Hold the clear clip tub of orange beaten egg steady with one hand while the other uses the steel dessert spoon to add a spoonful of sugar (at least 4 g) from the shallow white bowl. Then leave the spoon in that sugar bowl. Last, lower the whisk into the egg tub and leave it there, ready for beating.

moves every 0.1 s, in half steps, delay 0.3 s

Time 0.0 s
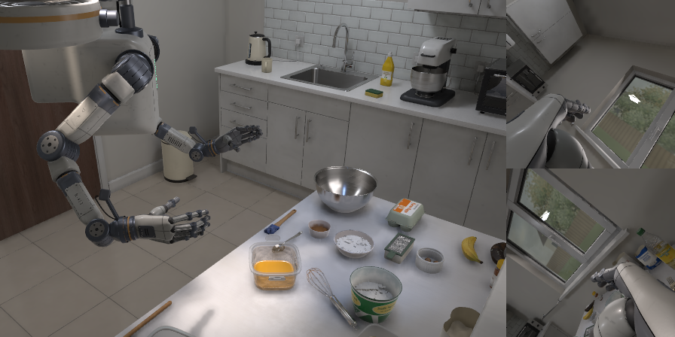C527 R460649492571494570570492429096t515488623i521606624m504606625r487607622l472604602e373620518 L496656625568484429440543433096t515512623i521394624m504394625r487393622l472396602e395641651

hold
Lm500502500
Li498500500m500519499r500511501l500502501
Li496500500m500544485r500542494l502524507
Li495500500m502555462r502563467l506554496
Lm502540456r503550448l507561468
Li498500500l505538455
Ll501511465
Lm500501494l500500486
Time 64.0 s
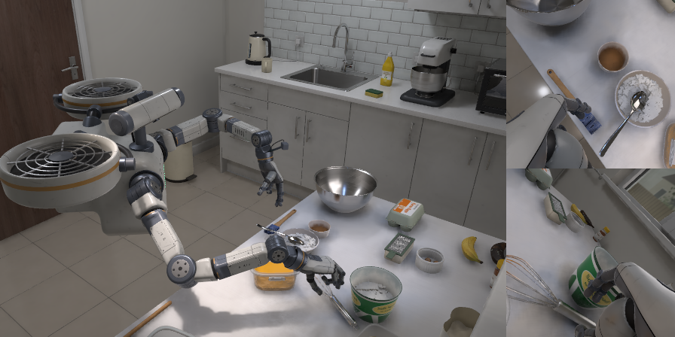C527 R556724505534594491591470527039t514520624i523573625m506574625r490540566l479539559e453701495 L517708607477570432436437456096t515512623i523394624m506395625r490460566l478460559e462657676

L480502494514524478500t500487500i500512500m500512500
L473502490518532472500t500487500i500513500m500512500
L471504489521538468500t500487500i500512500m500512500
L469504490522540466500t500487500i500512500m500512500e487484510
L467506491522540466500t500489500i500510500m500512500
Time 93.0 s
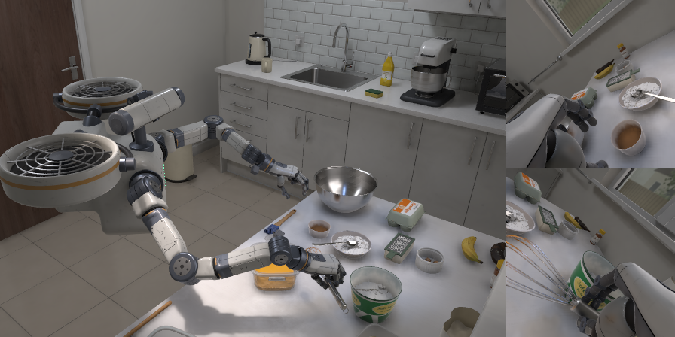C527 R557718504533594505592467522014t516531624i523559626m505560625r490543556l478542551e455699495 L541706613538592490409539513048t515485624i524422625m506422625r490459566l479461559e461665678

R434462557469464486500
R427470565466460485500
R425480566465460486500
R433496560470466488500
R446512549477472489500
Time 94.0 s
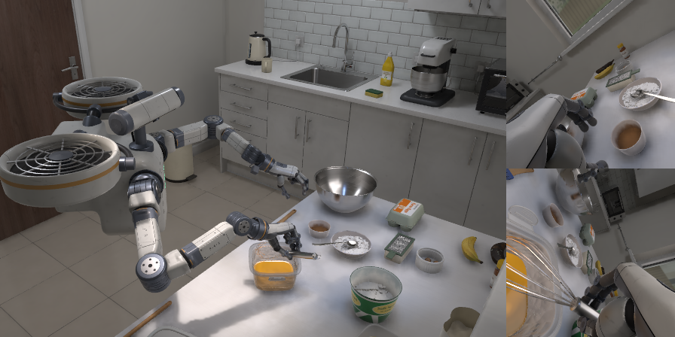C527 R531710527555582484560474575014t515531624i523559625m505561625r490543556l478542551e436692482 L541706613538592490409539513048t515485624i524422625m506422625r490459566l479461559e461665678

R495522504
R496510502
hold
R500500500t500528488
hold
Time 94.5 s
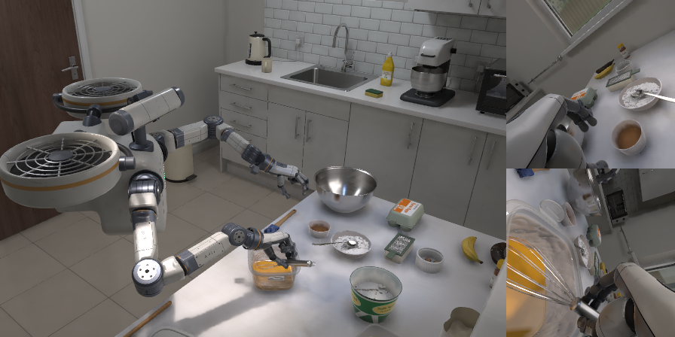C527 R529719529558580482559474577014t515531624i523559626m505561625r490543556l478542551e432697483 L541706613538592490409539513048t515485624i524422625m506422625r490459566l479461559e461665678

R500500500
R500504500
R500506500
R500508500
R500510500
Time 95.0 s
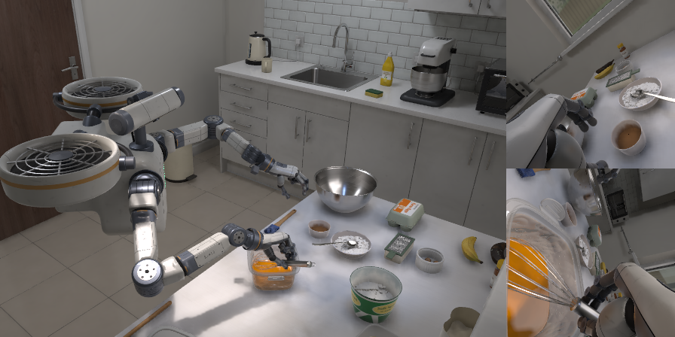C527 R529719529558580482559474577014t515531624i523559626m505561625r490543556l478542551e432697483 L541706613538592490409539513048t515485624i524422625m506422625r490459566l479461559e461665678

R498510501
R498510501
R500510500
R500510500
R500500500
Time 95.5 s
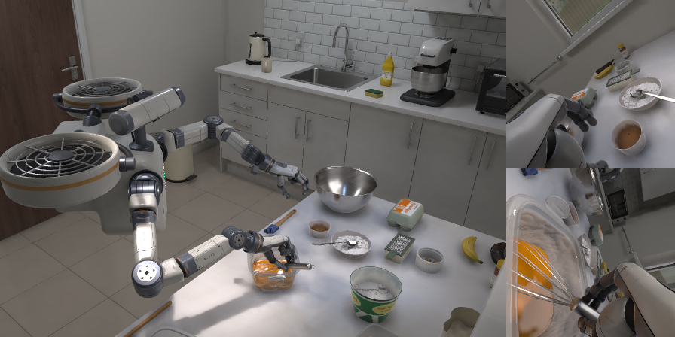C527 R529722529558580482559474577014t515531624i523559626m505561625r490543556l478542551e431698484 L541706613538592490409539513048t515485624i524422625m506422625r490459566l479461559e461665678

hold
R500500500
hold
hold
hold
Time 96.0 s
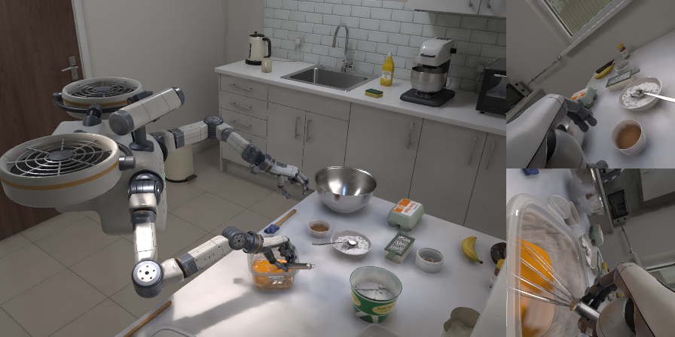C527 R529722529558580482559474577014t514531624i523559625m505561625r490543556l478542551e431699484 L541706613538592490409539513048t515485624i524422625m506422625r490459566l479461559e461665678

Ri498485494m500485492
Rt501526490i498486495m500486493
Rt500512497i499494498m500493498
Rt500499500i500501500m500501500
Rt500498500i500503500m500503500
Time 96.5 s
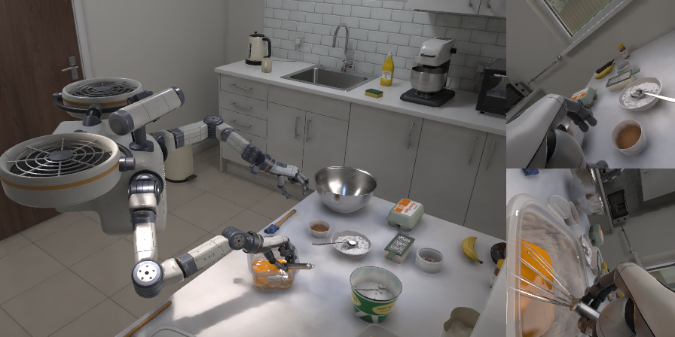C527 R529722529558580482559474577014t514531624i523559625m505561625r490543556l478542551e431699484 L541706613538592490409539513048t515485624i524422625m506422625r490459566l479461559e461665678

Rt500496500i500504500m500504500
Rt500489500i500513500m500512500r500498502l500499501
Rt500490500m500510500r500498506l501498505
Rt500494500i500508500r500500505l500499503
Rt500497500m501501500r500500503l501499505
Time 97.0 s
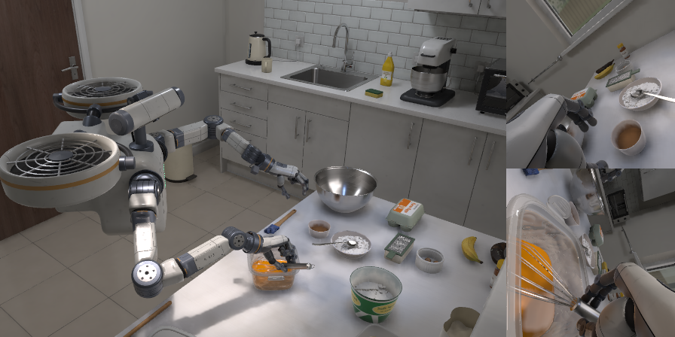C527 R529722529558580482559474577022t514528624i523563626m505565625r490543556l478542551e431699484 L541706613538592490409539513048t515485624i524422625m506422625r490459566l479461559e461665678

Rm501500500r500500502l501499504
Rr500500502
Rr500500502l500500502
Rt500498501r500500502l500500501
Rr500500502l500500501
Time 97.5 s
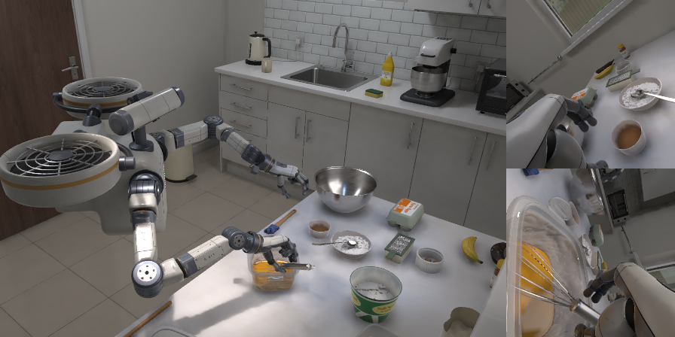C527 R529722529558580482559474577038t515521624i523574626m506573625r490541562l479539558e431698484 L541706613538592490409539513048t515485624i524422625m506422625r490459566l479461559e461665678

Rt500497501
R497492499r500499501
R496480500r500499501
R494462501t499498500
R491446500t499500500
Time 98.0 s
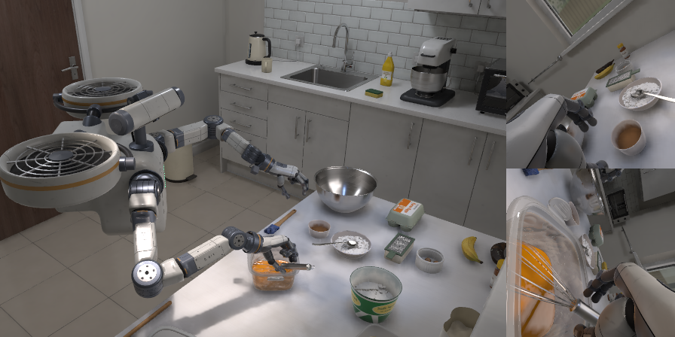C527 R529722529557580482559474577038t516520625i523574626m506573625r490541565l479539559e431698484 L541706613538592490409539513048t515485624i524422625m506422625r490459566l479461559e461665678

R487440486507504506500t500502499
R486442465518510511500
R487454438528516518500e476488491
R486462414537522523500
R479470404539526522500
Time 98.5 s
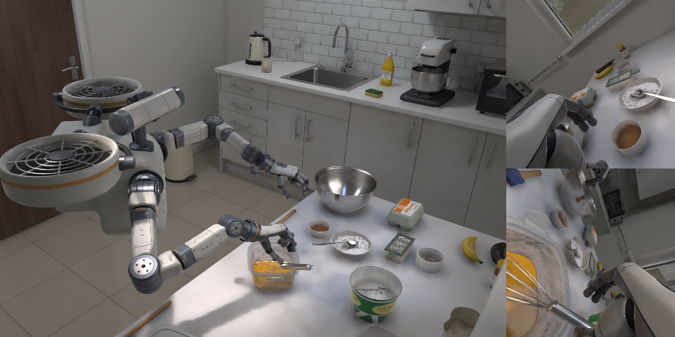C527 R526710527555582484561473574039t515520625i523574626m506573625r490540566l479539559e431692481 L541706613538592490409539513048t515485624i524422625m506422625r490459566l479461559e461665678

R476476405536530521500
R479484426527526516500
R484490448518520509500
R491496471509512505500
hold
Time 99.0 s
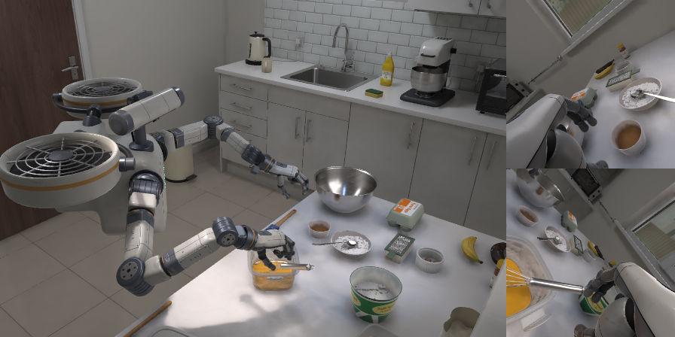C527 R520701505538592503580465548038t515520624i523574626m506573625r490540566l479539560e425694481 L541706613538592490409539513048t514485624i524422625m506422625r490459566l479461559e461665678

R501502497
hold
hold
hold
hold
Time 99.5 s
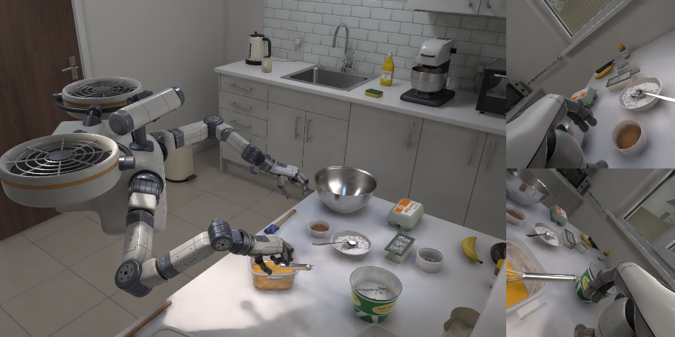C527 R518700500536593507585465540038t515520624i523574626m506573625r490540566l479539560e423696482 L541706613538592490409539513048t515485624i524422625m506422625r490459566l479461559e461665678

hold
hold
hold
hold
hold
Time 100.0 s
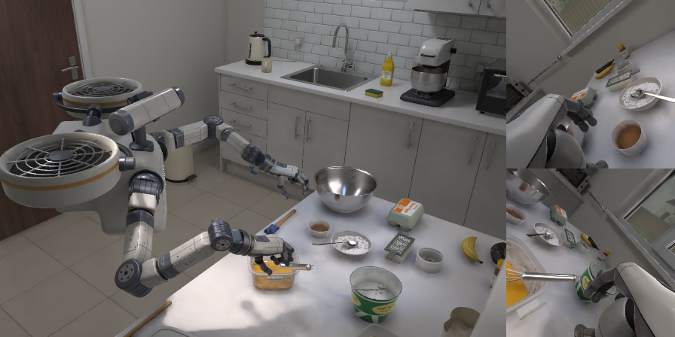C527 R518700500536593506585465540038t515520624i523574626m506573625r490540566l479539560e423696482 L541706613538592490409539513048t515485624i524422625m506422625r490459566l479461559e461665678

hold
hold
hold
hold
hold
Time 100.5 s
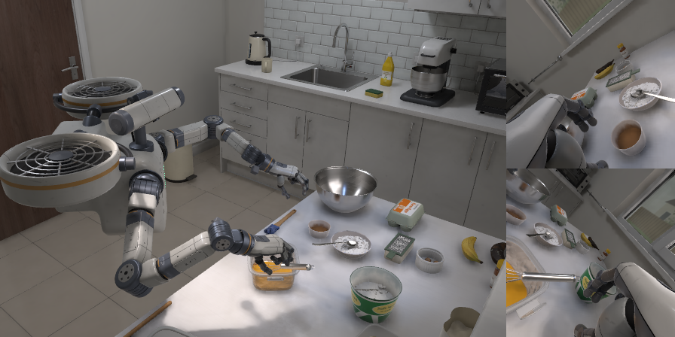C527 R518700500536593506585465540038t515520624i523574626m506573625r490540566l479539560e423696482 L541706613538592490409539513048t514485624i524422625m506422625r490459566l479461559e461665678

hold
hold
hold
hold
hold
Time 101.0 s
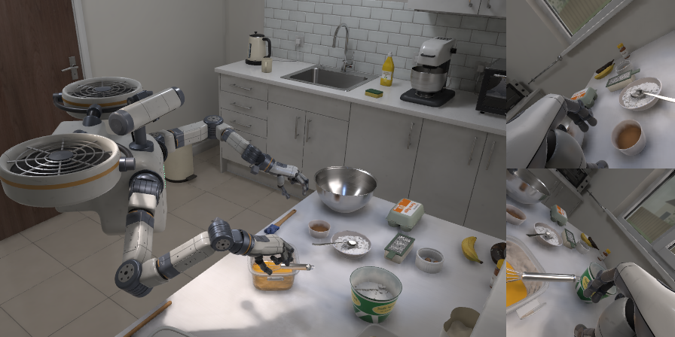C527 R518700500536593506585465540038t515520624i523574626m506573625r490540566l479539560e423696482 L541706613538592490409539513048t515485624i524422625m506422625r490459566l479461559e461665678

done
